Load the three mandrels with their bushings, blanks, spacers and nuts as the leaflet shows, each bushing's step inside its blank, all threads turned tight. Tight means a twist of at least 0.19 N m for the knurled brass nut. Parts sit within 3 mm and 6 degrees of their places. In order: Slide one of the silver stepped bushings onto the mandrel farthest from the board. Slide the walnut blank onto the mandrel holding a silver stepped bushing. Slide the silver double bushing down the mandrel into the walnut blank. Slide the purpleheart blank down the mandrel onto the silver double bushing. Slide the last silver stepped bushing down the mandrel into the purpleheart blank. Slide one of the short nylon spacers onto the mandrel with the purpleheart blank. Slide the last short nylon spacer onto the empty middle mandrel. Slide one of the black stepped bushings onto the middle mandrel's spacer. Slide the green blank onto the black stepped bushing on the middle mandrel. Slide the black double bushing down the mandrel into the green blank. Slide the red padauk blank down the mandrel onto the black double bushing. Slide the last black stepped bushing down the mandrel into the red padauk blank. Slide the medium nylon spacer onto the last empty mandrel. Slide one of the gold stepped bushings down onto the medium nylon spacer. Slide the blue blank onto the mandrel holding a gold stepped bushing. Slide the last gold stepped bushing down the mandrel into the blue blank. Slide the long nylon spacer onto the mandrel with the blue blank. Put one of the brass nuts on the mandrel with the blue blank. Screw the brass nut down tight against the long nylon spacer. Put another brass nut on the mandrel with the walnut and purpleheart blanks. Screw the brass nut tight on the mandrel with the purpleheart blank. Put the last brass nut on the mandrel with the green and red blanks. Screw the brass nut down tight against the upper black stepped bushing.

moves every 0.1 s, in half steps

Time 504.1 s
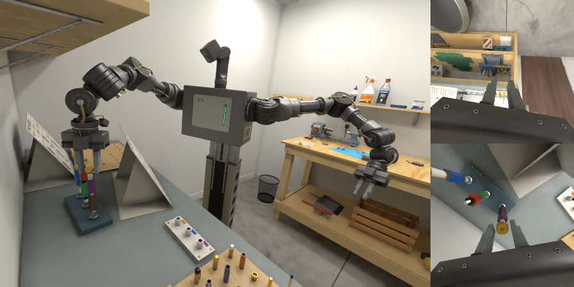C516 R407575391500600500599500516034e416496455 L656595428445574461551493414022e654508498

R499500502500376500500e502492501
R500498500500376500500e503502497
R500498500500376500500e501500498
R500500500500378500500e500500500
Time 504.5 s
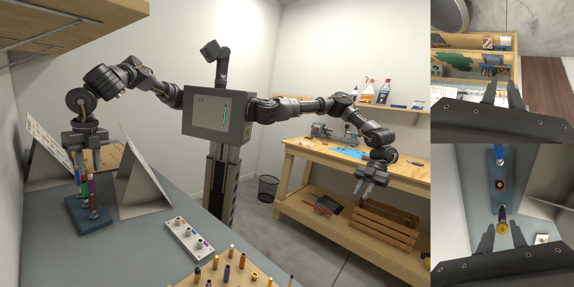C516 R407574391500600500545500589032e416495455 L656595428445574461551493414022e654508498

R500500500500376500500e502498501
R499500502500376500500e500500500
R500498500499376502500e500500500
R500498500500376500500e500500500
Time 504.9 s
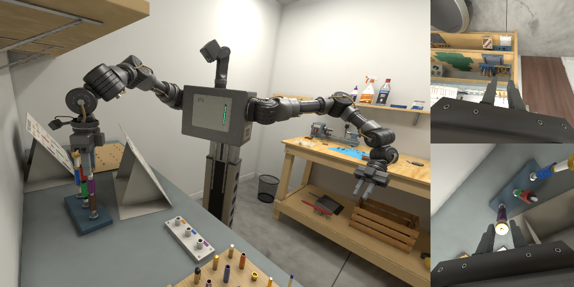C516 R408574392500600500473500596032e416495455 L656595428445574461551493414022e654508498

R500500500500378500500e499498502
R500500500500376500500e500500500
R497500501500376500500e500502500
R497500501500376500500e500502500
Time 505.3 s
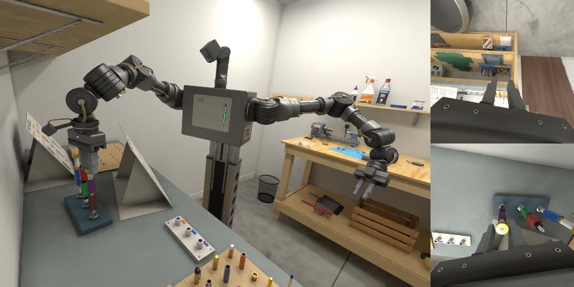C516 R408574391500600500406500535032e416495455 L656595428445574461551493414022e654508498

R499500502500378500500e497498501
R500498500500378500500e497498503
R500498500500376500500e500500500
R500500500500376500500e500502500
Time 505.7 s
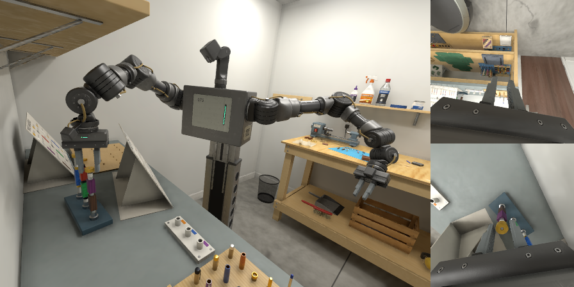C516 R407574392500600500411500455032e416495455 L656595428445574461551493414022e654508498

R500500500500376500500e500500500
R500500500500378500500e499498502
R499498502500376500500
R499498502500390500484
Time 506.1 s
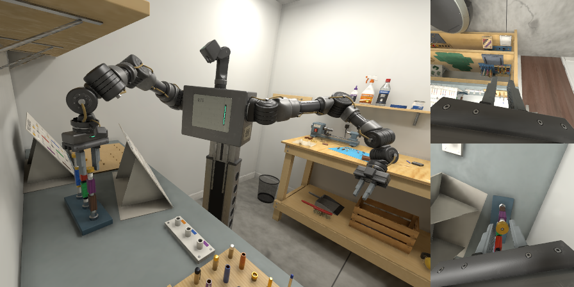C516 R407574391500600500464500407032e416494456 L656595428445574461551493414022e654508498

R499500502500470500500
R500500500500556500500
R502500501500610500500
R502500501500624500500e503534488
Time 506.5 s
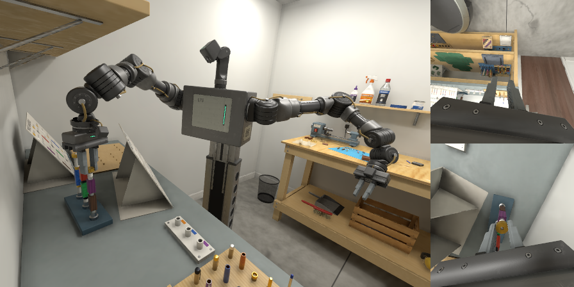C516 R407574391500600500471500404023e416494456 L656595428445574461551493414022e654508498

R502500501500626500500
R502500501501626498500e502516494
R500500500498626499500e496502500
R500500500498626499500e495498502
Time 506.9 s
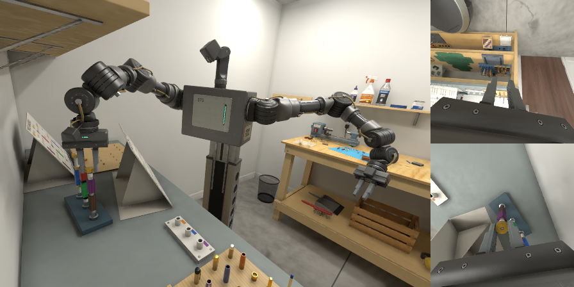C516 R407574392500600500405500468023e417498454 L656595428445574461551493414022e654508498

R500500500500624500500e497500503
R500500500500624500500e500500500
R500500500500624500500e500502500
R498500499500624500500e497500503
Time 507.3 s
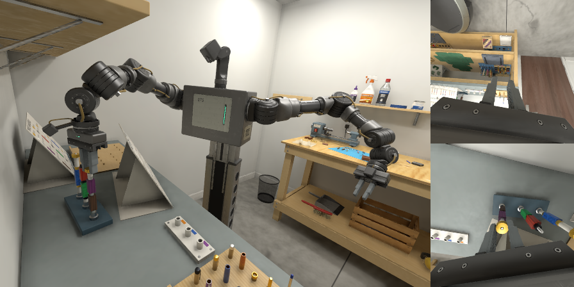C516 R408574392500600500408500540023e417498454 L656595428445574461551493414022e654508498

R498500499500624500500e499498502
R497500501500624500500e497500501
R497500501500624500500e497502501
R497502501500624500500e497502501
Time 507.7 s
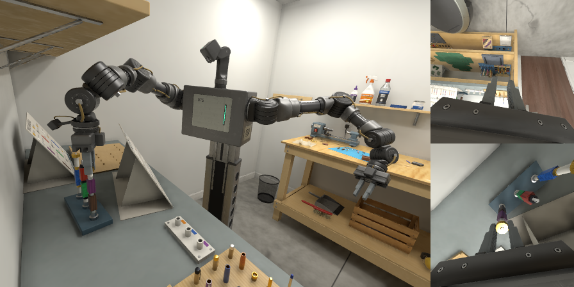C516 R408574391500600500478500598023e417498454 L656595428445574461551493414022e654508498

R497502501500624500500e497502501
R497502501500624500500e497500501
R497502503500624500500e495500502
R497502503500624500500e495500502
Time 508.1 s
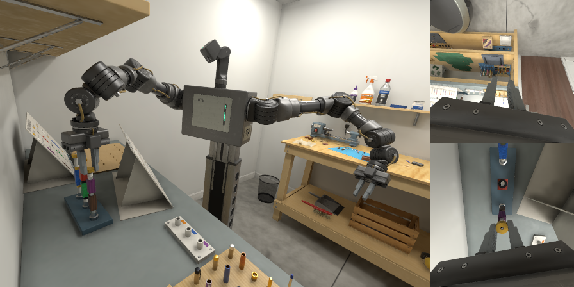C516 R408574391500600500557500582023e417498454 L656595428445574461551493414022e654508498

R497502503500626500500e498504499
R498502504500626500500e498502499
R498502504500624500500e497498501
R498502504500614500500e497498501
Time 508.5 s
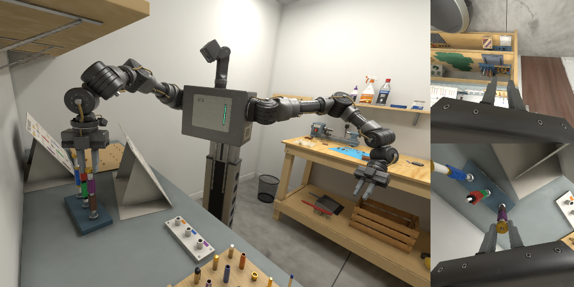C516 R408574391500600500599500512023e416498454 L656595428445574462551493414022e654508498

R498502504500578500500
hold
hold
hold
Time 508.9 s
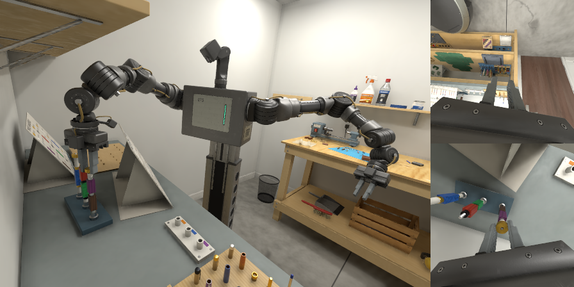C516 R407574391500600500597500478023e416498454 L656595428445574462551493414022e654508498

R499500502500500500500
hold
hold
hold
R499500502500500500500
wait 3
R499500502500492500510
R499500502502452501508
R500500504502410501500
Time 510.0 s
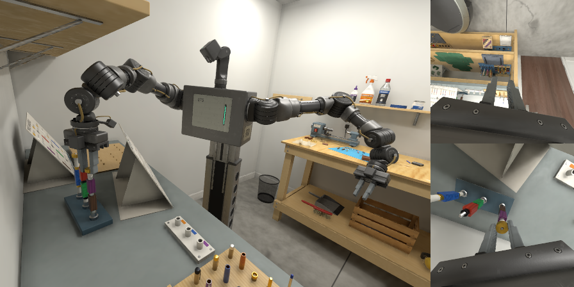C516 R407574391500600500599500488030e417498454 L656595428445574461551493414022e654508498

R500500504500382500500
R499500502500376500500e492484508
R499500502500376500500e500496500
R501500498500378500500e503502499
